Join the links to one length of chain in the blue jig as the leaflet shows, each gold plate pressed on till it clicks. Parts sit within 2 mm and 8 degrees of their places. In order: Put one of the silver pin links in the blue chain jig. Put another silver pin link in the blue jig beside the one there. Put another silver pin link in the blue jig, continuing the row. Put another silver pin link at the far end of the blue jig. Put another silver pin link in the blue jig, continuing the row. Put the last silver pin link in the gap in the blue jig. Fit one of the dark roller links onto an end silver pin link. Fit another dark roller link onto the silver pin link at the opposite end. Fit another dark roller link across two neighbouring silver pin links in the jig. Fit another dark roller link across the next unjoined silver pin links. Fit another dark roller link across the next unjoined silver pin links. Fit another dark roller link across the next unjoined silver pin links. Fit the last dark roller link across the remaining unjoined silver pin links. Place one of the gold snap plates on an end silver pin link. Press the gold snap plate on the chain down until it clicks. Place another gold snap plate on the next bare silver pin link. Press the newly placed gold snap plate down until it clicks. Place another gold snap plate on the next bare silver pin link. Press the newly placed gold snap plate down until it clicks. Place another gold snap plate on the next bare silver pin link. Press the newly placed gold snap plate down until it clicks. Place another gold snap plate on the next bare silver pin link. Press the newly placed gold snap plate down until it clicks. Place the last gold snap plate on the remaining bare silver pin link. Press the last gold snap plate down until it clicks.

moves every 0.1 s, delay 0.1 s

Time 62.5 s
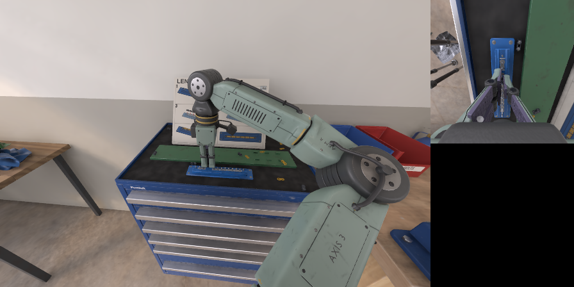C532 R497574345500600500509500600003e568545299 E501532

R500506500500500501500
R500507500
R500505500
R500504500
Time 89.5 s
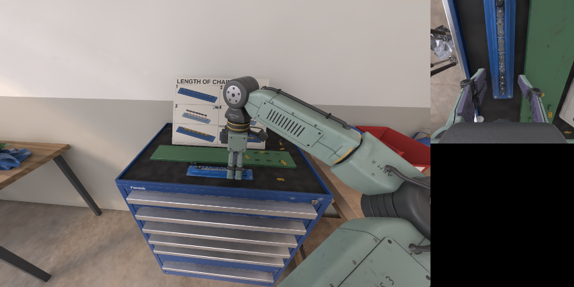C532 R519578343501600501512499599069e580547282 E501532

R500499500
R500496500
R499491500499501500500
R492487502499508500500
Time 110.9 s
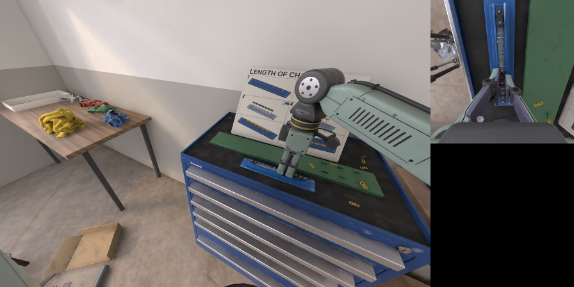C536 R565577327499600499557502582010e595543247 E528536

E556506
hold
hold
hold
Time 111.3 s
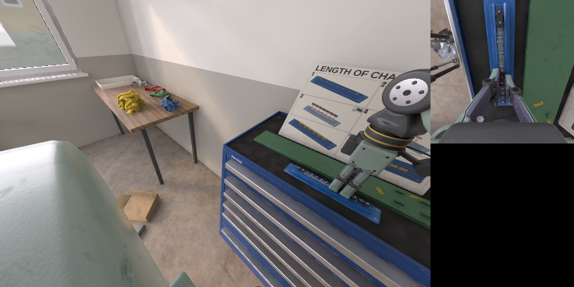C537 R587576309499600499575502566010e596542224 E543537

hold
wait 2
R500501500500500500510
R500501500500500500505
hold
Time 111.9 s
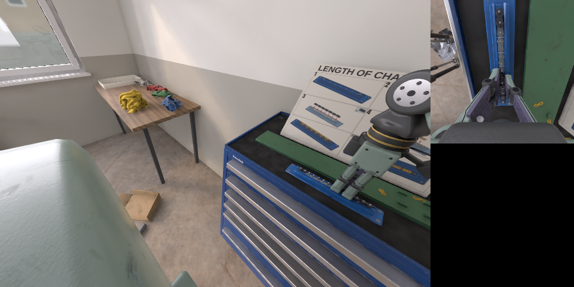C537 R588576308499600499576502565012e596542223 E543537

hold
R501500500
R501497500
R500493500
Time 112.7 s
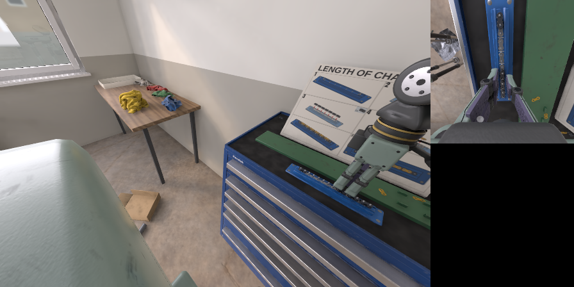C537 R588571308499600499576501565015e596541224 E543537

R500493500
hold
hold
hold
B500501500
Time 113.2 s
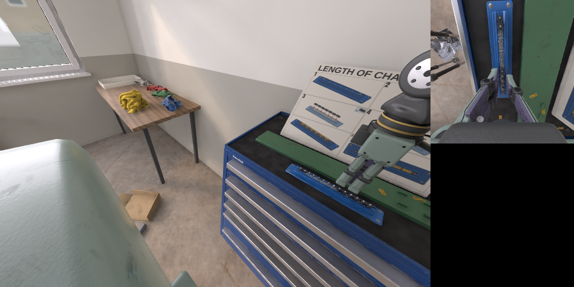C537 R588569308500600500576500565015e595539224 E543537

B501504500
B503508500
B504513500
B505517500
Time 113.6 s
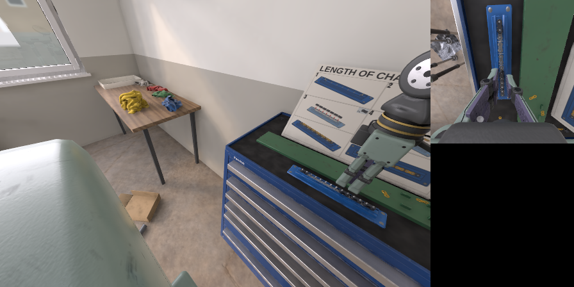C537 R588569308500600500576500565015e595539223 E543537

B506521500
B508525500
B509528500
B509531500
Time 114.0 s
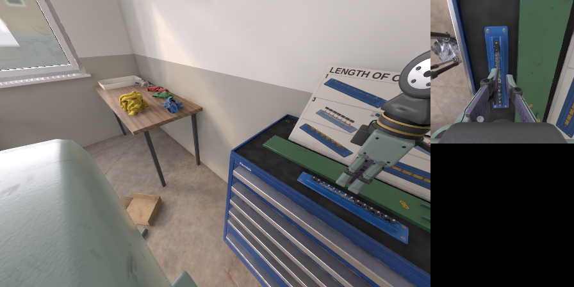C537 R588569308500600500576500565015e596539222 E543537

B510533500
B511537500
B511538501
B512540501
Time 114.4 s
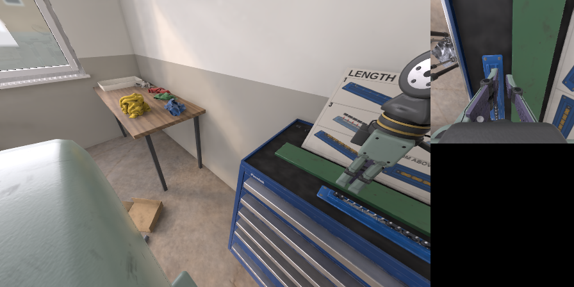C537 R588569308500600500576500565015e596539222 E543537

B513543500
B513544500
B513545500
B514544500
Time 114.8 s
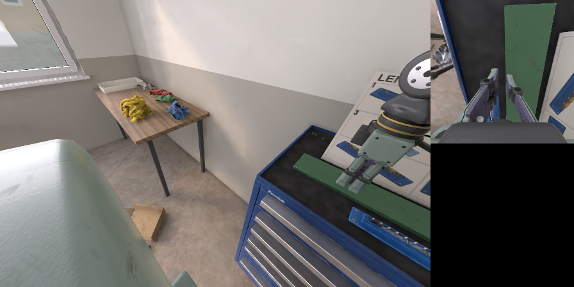C537 R588569308500600500576500565015e596539222 E543537

B514544500
B513543500
B513543500
B513543500
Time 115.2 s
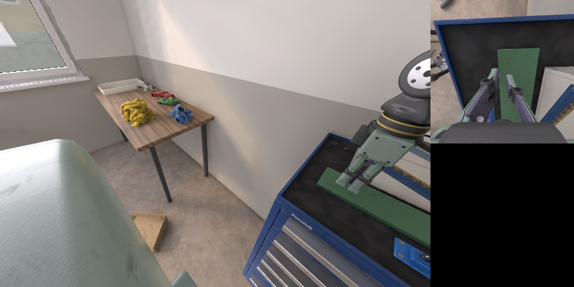C537 R588569308500600500576500565015e596539222 E543537

R500500501 B512540500
B511539500
B511536500
B510533501
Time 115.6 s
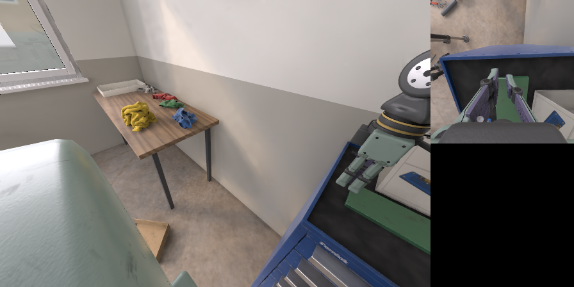C537 R588569308500600500576500565015e596539222 E543537

B509530501
B508527500
B507524500
B506520500
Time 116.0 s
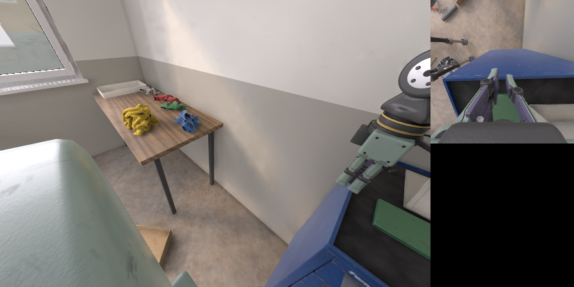C537 R588569308500600500576500565015e596539223 E543537

B505516500
B504512500
B502508500
hold
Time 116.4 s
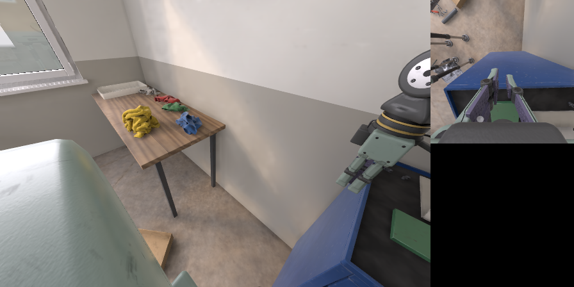C537 R588569308500600500576500565015e595539223 E543537

hold
hold
hold
hold
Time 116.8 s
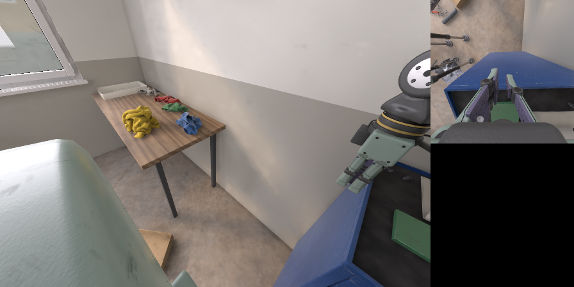C537 R588569308500600500576500565015e595539224 E543537

E497500
E482500
E458500
E427500
E397500
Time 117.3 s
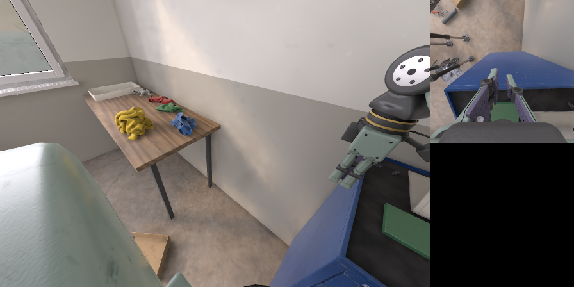C537 R583569314500600500571500570015e595539230 E539537

E370500
E350500
E339500
E336500
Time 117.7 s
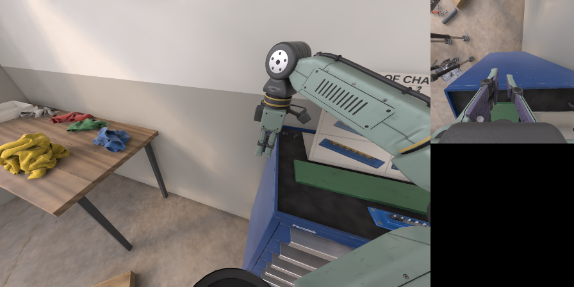C537 R532569341500600500529500596015e583539274 E511537

E340500
E354500
E375500
E403500
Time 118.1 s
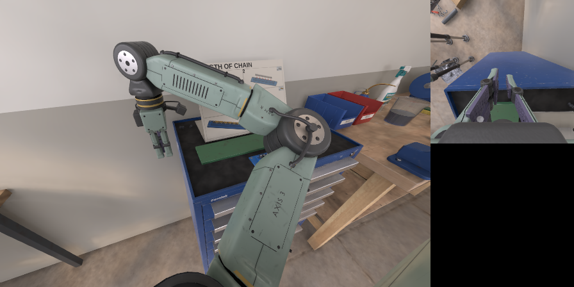C537 R454569334500600500462500592015e537539314 E471537

E436500
hold
hold
hold
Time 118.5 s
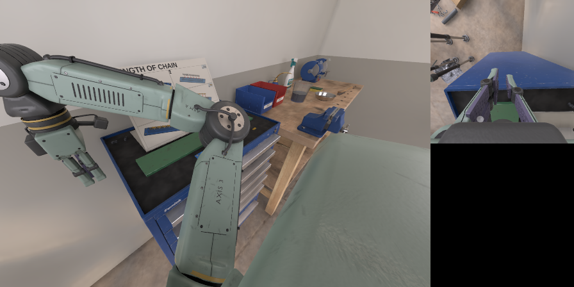C537 R422569312500600500433500574015e506539320 E452537

hold
hold
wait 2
R499497503500505500503
R497494507500512500500
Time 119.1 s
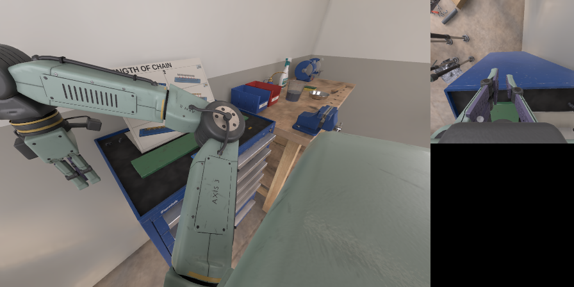C537 R420569310500600500432500573015e505539320 E451537

R494494512500521500500
R492495516500528500500e497485493
R492496518500532500500e497483491
R492497519500534500500e494493497
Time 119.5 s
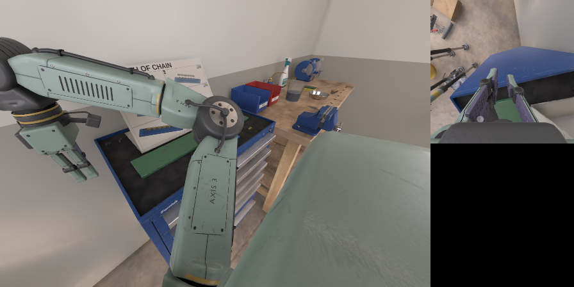C537 R418566315500600500455501589018e503535319 E451537

R491498519501533500500e490502502
R491499519501533500500e491498500
R491499519501533500500e491500501
R492499519500533500500e490504504
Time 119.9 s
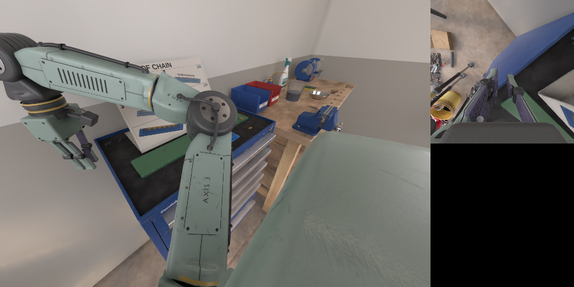C537 R414565323501600500504500600018e500532318 E451537

R492501519500533500500e491501501
R491501519501534500500e491497499
R491500518501533500500e489503502
R491501518500533501500e488504503
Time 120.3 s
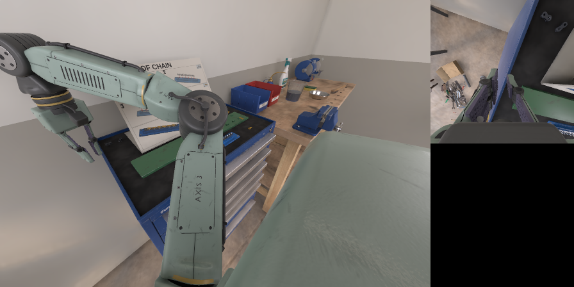C537 R411565332501600500552500586018e495533318 E451537

R491502519500533501500
R491501519501533500500
R491501519501533500500
R491502519501533500500
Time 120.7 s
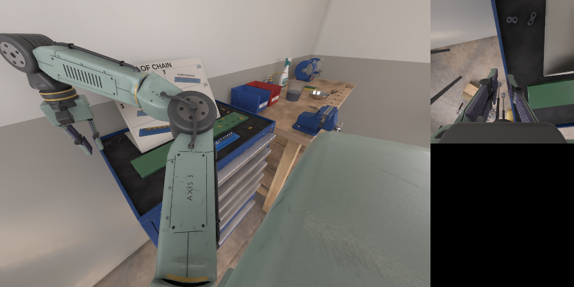C537 R407566340500600499586500551018e490533319 E451537

R492503520500534500500e486506503
R492503519500534500500
R491505519501533500500
R491504518501533500500
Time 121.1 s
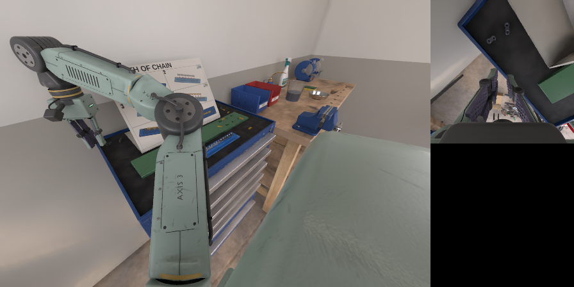C537 R403567348500600499600500503018e484535319 E451537

R491505519501533500500e485499498
R492506519501533500500e485499498
R492507519501534500500e485501498
R491509518500533500500e484504498
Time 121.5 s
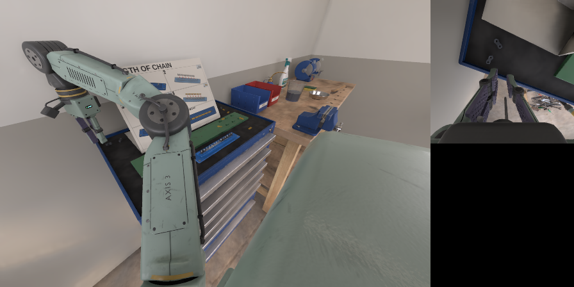C537 R399569356500600500589500455018e477535319 E451537

R492510517500529500500
R494511514501524500500
R496512509501516500500
R497511505501510501500
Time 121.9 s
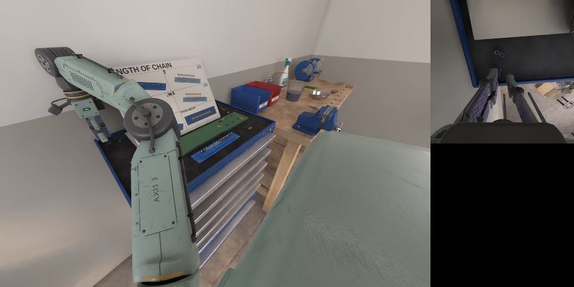C537 R396573363501600499562499421018e470537318 E451537

R498508503
R500503501500501500500
hold
hold
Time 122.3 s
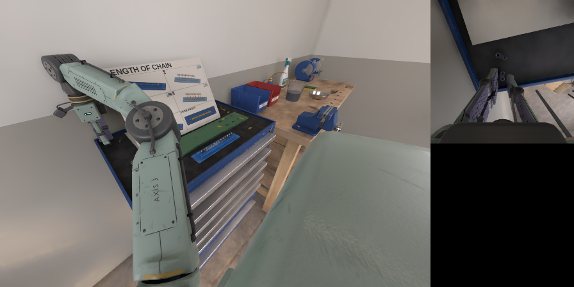C537 R395577365500600500554500416018e470539319 E451537

R500500500
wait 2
R500502500
R501505501500501500500
R501506501
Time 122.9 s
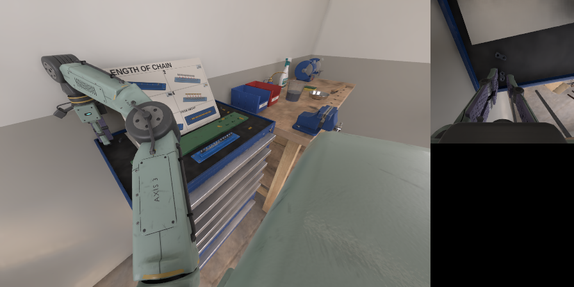C537 R395577365500600500554500416018e470539319 E451537

R500505500
R500504500
R500504500
hold
